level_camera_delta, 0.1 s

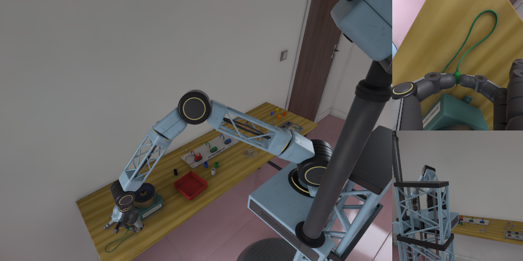R -375 1010 617, -14 99 4, -95 -15 27, 4, tips 0 -16 158, 30 106 172, 0 12 160, -30 110 169. Base. Camera 1051, -3 59 81, 100 5 0

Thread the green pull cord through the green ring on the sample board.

R502449502498513499496t500503498i500505496m500494497r500502498 B500500500
